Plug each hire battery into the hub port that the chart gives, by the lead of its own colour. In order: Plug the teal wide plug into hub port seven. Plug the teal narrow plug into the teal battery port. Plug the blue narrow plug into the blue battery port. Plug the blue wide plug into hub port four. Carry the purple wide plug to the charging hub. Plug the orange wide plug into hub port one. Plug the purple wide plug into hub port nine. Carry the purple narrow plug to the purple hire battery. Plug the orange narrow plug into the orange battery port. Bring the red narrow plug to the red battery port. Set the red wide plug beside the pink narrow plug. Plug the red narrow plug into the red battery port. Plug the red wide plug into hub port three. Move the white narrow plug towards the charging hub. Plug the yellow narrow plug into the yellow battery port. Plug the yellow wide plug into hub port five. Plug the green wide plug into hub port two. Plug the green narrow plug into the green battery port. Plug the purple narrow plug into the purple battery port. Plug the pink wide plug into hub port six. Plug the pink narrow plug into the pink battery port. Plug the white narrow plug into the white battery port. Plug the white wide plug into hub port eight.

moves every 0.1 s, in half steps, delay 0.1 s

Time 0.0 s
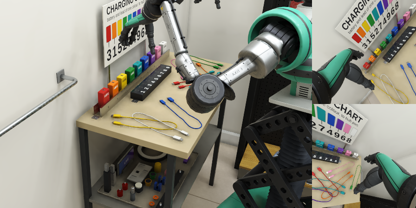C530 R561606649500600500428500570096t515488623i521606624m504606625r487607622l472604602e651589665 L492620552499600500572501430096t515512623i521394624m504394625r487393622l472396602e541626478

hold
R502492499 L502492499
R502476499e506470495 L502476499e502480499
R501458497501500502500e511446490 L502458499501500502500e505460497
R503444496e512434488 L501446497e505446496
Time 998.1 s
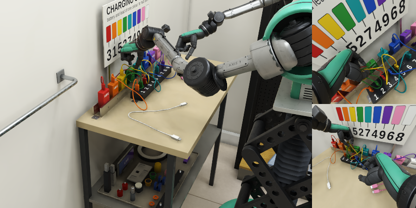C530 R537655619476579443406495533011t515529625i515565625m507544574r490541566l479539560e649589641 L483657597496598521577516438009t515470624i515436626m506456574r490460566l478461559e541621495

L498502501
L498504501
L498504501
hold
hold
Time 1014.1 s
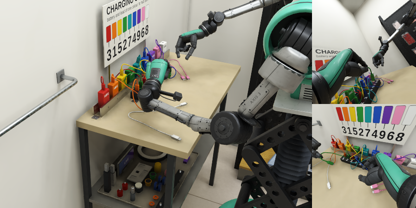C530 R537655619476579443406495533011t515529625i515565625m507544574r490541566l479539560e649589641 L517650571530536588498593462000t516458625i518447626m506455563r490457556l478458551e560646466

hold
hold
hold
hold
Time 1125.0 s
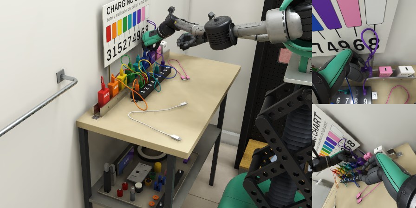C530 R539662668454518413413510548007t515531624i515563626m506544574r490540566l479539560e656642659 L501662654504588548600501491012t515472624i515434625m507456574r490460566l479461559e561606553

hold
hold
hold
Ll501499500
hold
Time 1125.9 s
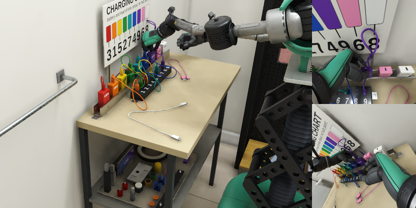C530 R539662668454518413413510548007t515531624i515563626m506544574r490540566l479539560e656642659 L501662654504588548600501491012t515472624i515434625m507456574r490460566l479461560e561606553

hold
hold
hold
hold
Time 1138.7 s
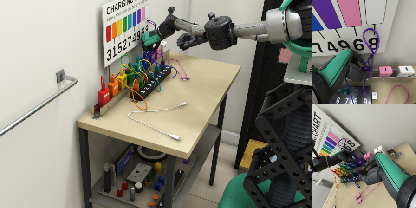C530 R539662668454518413413510548007t515531624i515563626m506544574r490540566l479539560e656642659 L501662655504588548600501491012t515472624i515434625m507456574r490459567l481460560e561606553

hold
hold
hold
hold
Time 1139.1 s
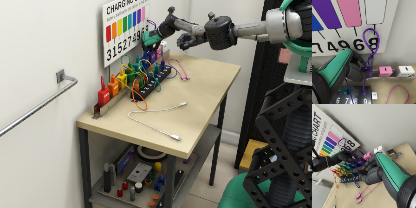C530 R539662668454518413413510548007t515531624i515563626m506544574r490540566l479539560e656642659 L501662655504588548600501491012t515472624i515434625m507456574r490459567l481460560e561606553

hold
hold
hold
hold
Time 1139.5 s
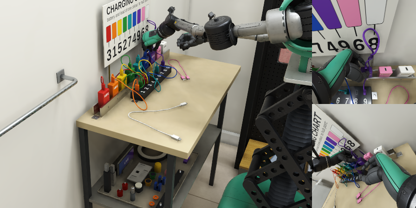C530 R539662668454518413413510548007t515531624i515563626m506544574r490540566l479539560e656642659 L501662655504588548600501491012t515472624i515434625m507456574r490459567l481460560e561606553

hold
hold
hold
hold
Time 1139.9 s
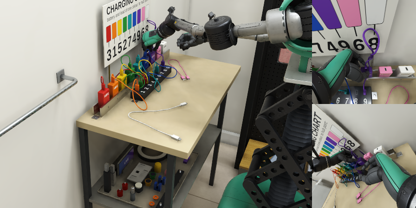C530 R539662668454518413413510548007t515531624i515563626m506544574r490540566l479539560e656642659 L501662655504588548600501491012t515472624i515434625m507456574r490459567l481460560e561606553

hold
hold
hold
hold
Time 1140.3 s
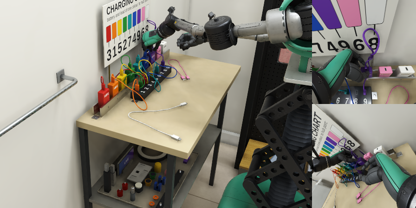C530 R539662668454518413413510548007t515531624i515563626m506544574r490540566l479539560e656642659 L501662655504588548600501491012t515472624i515434625m507456574r490459567l481460560e561606553

hold
hold
hold
hold
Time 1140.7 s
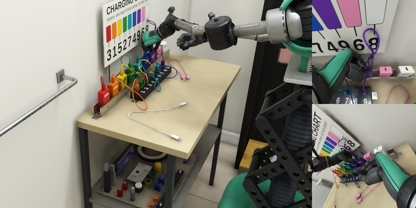C530 R539662668454518413413510548007t515531624i515563626m506544574r490540566l479539560e656642659 L501662655504588548600501491012t515472624i515434625m507456574r490459567l481460560e561606553

hold
hold
hold
hold
hold
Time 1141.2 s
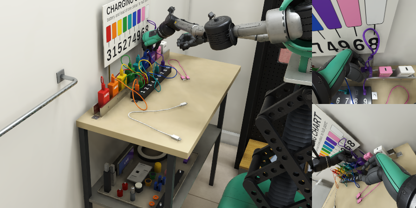C530 R539662668454518413413510548007t515531624i515563626m506544574r490540566l479539560e656642659 L501662655504588548600501491012t515472624i515434625m507456574r490459567l481460560e561606553

hold
hold
hold
L500496500500502500500t500499500i500501500l500500501
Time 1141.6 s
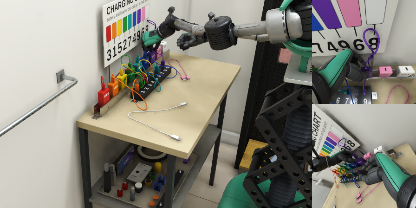C530 R539662668454518413413510548007t515531624i515563626m506544574r490540566l479539560e656642659 L501662655504588548600501491012t515472624i515434625m507456574r490459567l481460560e561606553

L500492500499506503500t500498500i500502500l499501500
L500492500498512505500t501492498i502508498m500500498r500500497l499501498
L503494501499518507500t501485496i502515495m500500497
L502496499497520508500t502483495i503517494m500500497r500500497l500500497
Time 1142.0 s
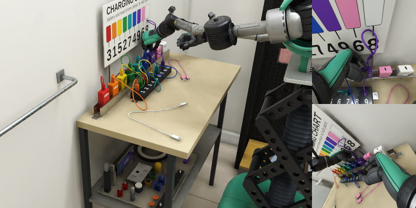C530 R539662668454518413413510548007t515531624i515563626m506544574r490540566l479539560e656642659 L501661655504588547599503486007t515469624i515437625m507457573r490460566l479461559e560606552

L500498500497520508500m500500497r500500497
L500500500496516506500t501487496m500500497r500500497l501500497
L502500499498512505500t501488496i502511496m500500497r500500497
L502500499499508503500t500490497i501509497m500500497r500500497l500499498
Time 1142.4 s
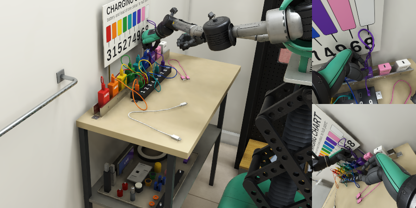C530 R539662668454518413413510548007t515531624i515563626m506544574r490540566l479539560e656642659 L501661655506590544596507473001t516465623i517442623m507456569r490460562l479461556e559606551

Lt500493498i500506499m500500497l500500498
Lt500496499i500503499m500500497r500499497l500500498
Lt499498500i500502500l500499498
L500502500t499500500i500501500m500499499l500499499
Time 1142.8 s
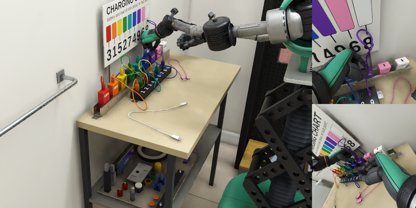C530 R539662668454518413413510548007t515531624i515563626m506544574r490540566l479539560e656642659 L501661655506590544595508470001t516465623i516441624m507456566r490460559l479460554e559606550

Lt499501500i499500500m500499501r499499501l500499500
Li500499500m500500503r500499502l500500502
Lm500501504r500500503l500500503
Lt500497500i500503500m499501504r500501503l501501503
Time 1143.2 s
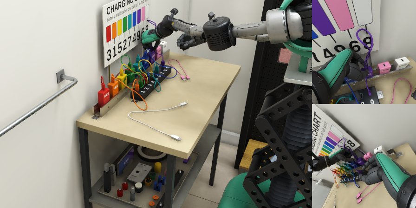C530 R539662668454518413413510548007t515531624i515563626m506544574r490540566l479539560e656642659 L501661655506590543595508470004t515467623i516440624m507456566r490458559l478459553e559606551

Lt501487496i502513496
L501500502t502477491i504523490m500499499r500500499l500500499
Lt504470486i506529485m500500497r500499498
Li505528486r500500497l500499498
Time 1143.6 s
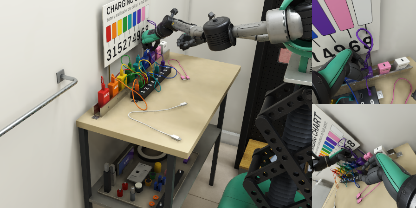C530 R539662668454518413413510548007t515531624i515563626m506544574r490540566l479539560e656642659 L501661655506590543595508470000t515464623i516442624m506456568r490459561l478460555e559606551

Lm500500497r500499497l501499498
Ll501499498
Li506529486m500499498r500499498l500499498
Lt504471486m500499498
hold
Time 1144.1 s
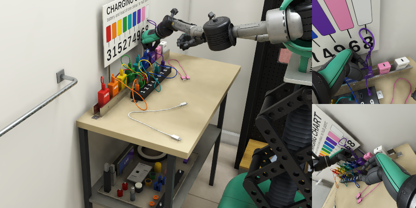C530 R539662668454518413413510548007t515531624i515563626m506544574r490540566l479539560e656642659 L501661655506590543595508470000t515464623i516442624m506456565r490458557l479459552e559606551

Lt504470486i506530484r499499499
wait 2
L499504498t504469485i506531483
L498508496
L498510496
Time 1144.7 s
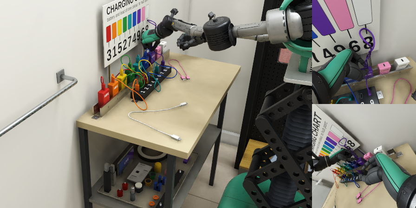C530 R539662668454518413413510548007t515531624i515563626m506544574r490540566l479539560e656642659 L501661655506590544595508470000t515464623i516442625m506455563r490457556l478458551e559606551

L499512498
L499512498
L500514496
L498514496
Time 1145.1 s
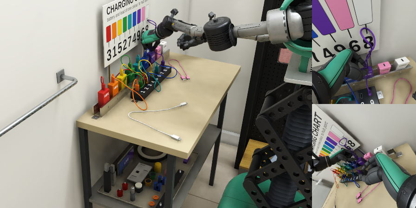C530 R540662667454518413413509548007t515531624i515563626m506544574r490540566l479539560e656642659 L501661655506590544595509470000t516463623i516442625m506455563r489457556l478458551e560607551

hold
L499514498
hold
hold
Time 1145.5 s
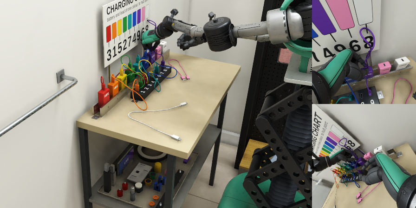C530 R540662667454518413413509548007t515531624i515563626m506544574r490540566l479539560e656642659 L501661654506590544595509470000t516463623i517442625m506455563r489457556l478458551e559607551

hold
hold
L498518495t504467484i506533482
L497520493t504466483i506533481
L498522496
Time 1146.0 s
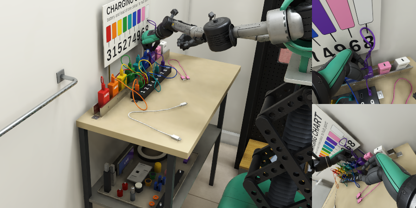C530 R540661667454518413413509548007t515531624i515563626m506544574r490540566l479539560e656642659 L501661654506589544595509470000t516463623i517442625m506455563r489457556l478458551e559607550

L498522501
L499518498e501500502
L499518494e497498493
hold
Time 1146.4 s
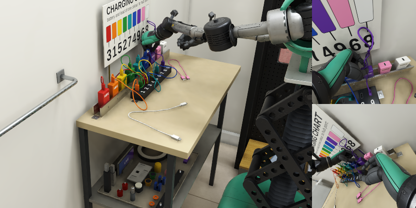C530 R540661667454518413413509548007t515531624i515563626m506544574r490540566l479539560e656642659 L501662654506589544595509470000t516463623i517442625m506455563r489457556l478458551e559607551

L498518496
hold
hold
hold
hold
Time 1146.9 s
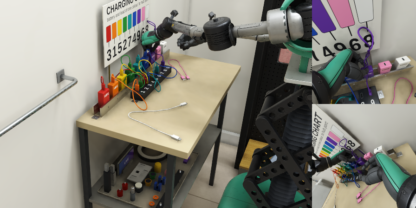C530 R540661667454518413413509548007t515531624i515563626m506544574r490540566l479539560e656642659 L501662654506589544595509469000t517463623i517442625m506455563r489457556l478458551e559606550

hold
L498520496i506535480
hold
L498522496
hold
hold
L500522496
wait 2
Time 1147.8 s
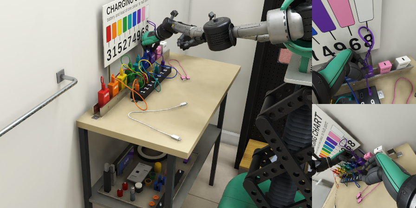C530 R540661667454518413413509548007t515531624i515563626m506544574r490540566l479539560e656642659 L501663654506589545595509469000t517462623i517442625m506455563r489457556l478458551e559606550

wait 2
L498510496
L499500498
L499496498t503466482
L499494498
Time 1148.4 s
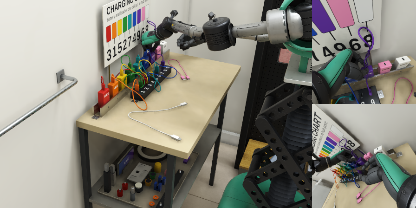C530 R539662668454518413413510548007t515531624i515563626m506544574r490540566l479539560e656642659 L501662654506590544595508470000t516463623i517442625m506455563r489457556l478458551e559606550

L499494498
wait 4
L499496498t504469484i506533482r500500501
L499498498t501483493i502518492m500501504r501502503l501502502
Lt500501500i500500499m500501509r500501505l501502506
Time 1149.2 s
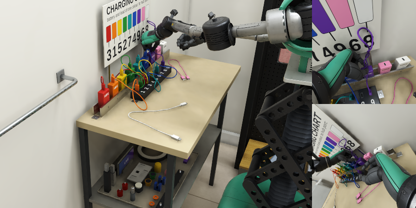C530 R539662668454518413413510548007t515531624i515563626m506544574r490540566l479539560e656642659 L501662654506590543595508470000t516463623i516442625m506455563r490457556l478458551e559606550

Lt499508501i499494500m500500507r500501505l501502507
Lt499509501i499493500m500500503r500501504
Lt499508501i499494501m500500502r500500502
Lt500503501i500498501m500500502r500500502l500500502
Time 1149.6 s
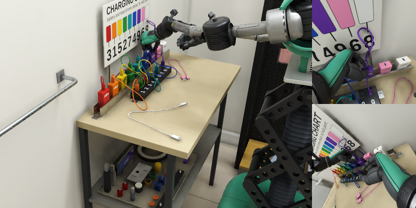C530 R539662668454518413413510548007t515531624i515563626m506544574r490540566l479539560e656642659 L501662654506590543595508470005t515467624i515438625m507456571r490459562l479461557e559606550

L503500501r500500502l500500501
Lt500499500m500500502r500500502
hold
Lr500501501
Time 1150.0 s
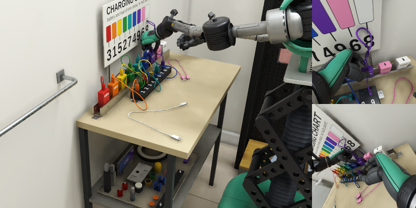C530 R539662668454518413413510548007t515531624i515563626m506544574r490540566l479539560e656642659 L501662654506590543595508470012t515472625i515434626m507456573r490459565l479461560e559606550

hold
hold
L501494497
L500486496
L500474491
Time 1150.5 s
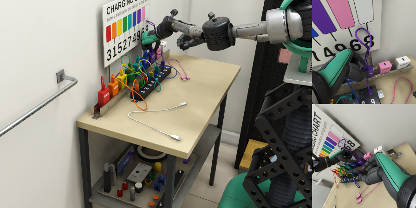C530 R539662668454518413413510548007t515531624i515563626m506544574r490540566l479539560e656642659 L501661654506590543595508470011t515472624i515435626m507456574r490460566l479461560e558606550

L501464487
L501452482
L504442479
L508432473
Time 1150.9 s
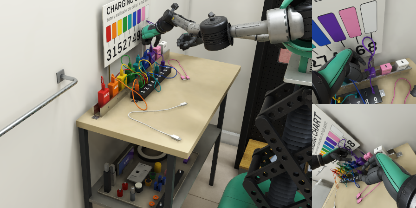C530 R539662668454518413413510548007t515531624i515563626m506544574r490540566l479539560e656642659 L501653651506590543595508470011t515472624i515435626m507456574r490460566l479461560e555604545

L514432468500502500500e476474449
L533450461503504501500e476482436
L553474455503508503500
L572500449503510503500
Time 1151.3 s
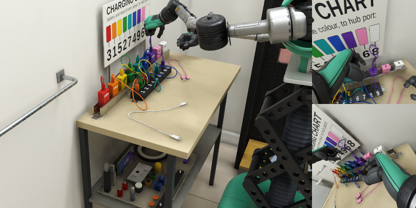C530 R539662668454518413413510548007t515531624i515563626m506544574r490540566l479539560e656642659 L506641644506589545594510468011t515472624i515435626m507456574r490460566l479461560e550600533

L584512448503512503500
L592520447506514504500e504520420
L592522447506514504500e508518424
L591520447505514502500e511518430
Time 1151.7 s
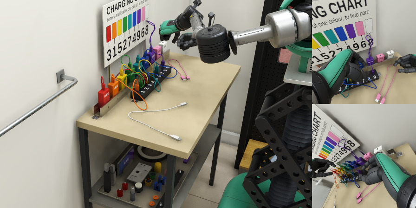C530 R539662668454518413413510548007t515531624i515563626m506544574r490540566l479539560e656642659 L523643633506588547591515461011t515472624i515435626m507456574r490460566l479461560e549603517

L586520452503514503500e514520437
L568516461503510503500e512516453
L548512475503508501500
L525508487
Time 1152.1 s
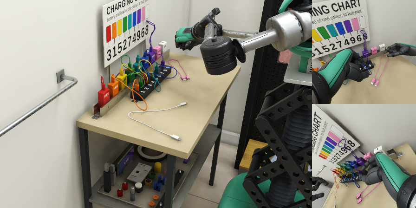C530 R539662668454518413413510548007t515531624i515563626m506544574r490540566l479539560e656642659 L539646623507587550587518455011t515472624i515435626m507456574r490460566l479461560e552607504

hold
hold
hold
hold
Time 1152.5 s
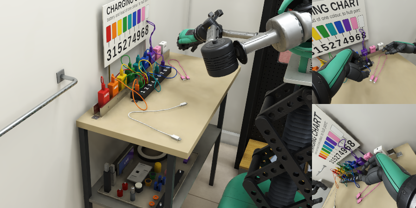C530 R539662668454518413413510548007t515531624i515563626m506544574r490540566l479539560e656642659 L541647622508586549587518453011t515472624i515435626m507456574r490460566l479461560e553608501

L488500503499498503500t500501500i500499500
L474502505498498505500
L451502508497496508500
L432502510496494511500
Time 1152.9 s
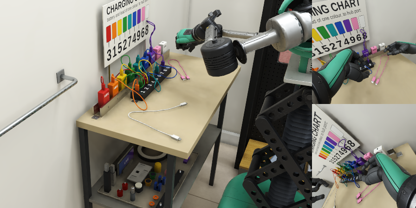C530 R539662668454518413413510548007t515531624i515563626m506544574r490540566l479539560e656642659 L539647623507587549587519454012t515472625i515434626m507456574r490460566l479461560e552608502

L419502514495492513500e492490527
L413504516494490516500e490488533
L409504516494490516500
L411506517496492515500
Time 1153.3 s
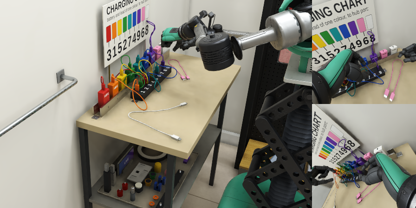C530 R539662668454518413413510548007t515531624i515563626m506544574r490540566l479539560e656642659 L522648626496589546587526458012t515473625i515434626m507456574r490460566l479461560e551606508

L416504517495492513500
L425508518496494511500
L436512519499496507500e500496539
L449518518500498504500e501498537
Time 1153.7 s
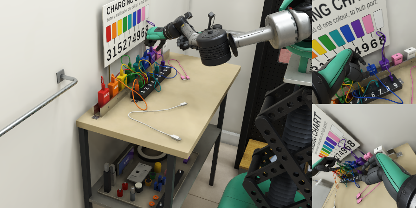C530 R539662668454518413413510548007t515531624i515563626m506544574r490540566l479539560e656642659 L502650630485590542587532461012t515473625i515434626m507456574r490460566l479461560e550606516

L463520514e502502530
L475524509
L487516506
L495512502
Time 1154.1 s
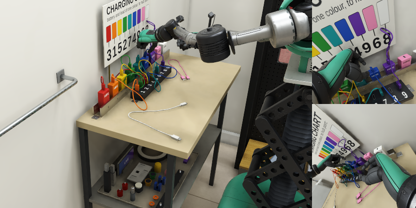C530 R539662668454518413413510548007t515531624i515563626m506544574r490540566l479539560e656642659 L494654632484590541586533462012t515473625i515434626m507456574r490460566l479461560e550606523

hold
hold
hold
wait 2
L498510501t500498500i499502500
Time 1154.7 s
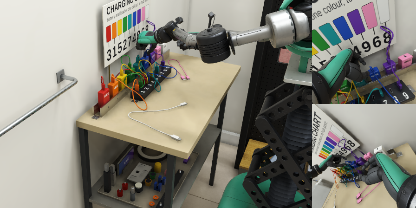C530 R539662668454518413413510548007t515531624i515563626m506544574r490540566l479539560e656642659 L494655633484590541586533462012t515473625i515434626m507456574r490460566l479461560e551606523

L495518504
L493522505500498500500i500501500
L495520504
hold
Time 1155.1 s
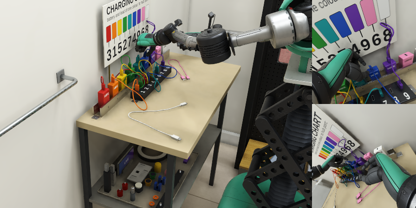C530 R539662668454518413413510548007t515531624i515563626m506544574r490540566l479539560e656642659 L493658633484590541587533462010t515471624i515435626m507456574r490460566l479461560e551608525

L500504500
hold
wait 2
L502502505
L506504513
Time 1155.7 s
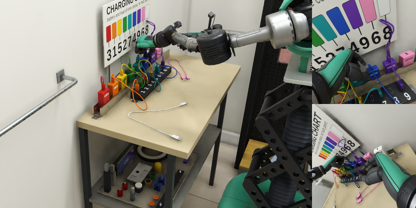C530 R539662668454518413413510548007t515531624i515563626m506544574r490540566l479539560e656642659 L493660633484590541587533463010t515471624i515435626m507456574r490460566l479461560e552609526

L506504515
L506502515
L505500511
L504498509
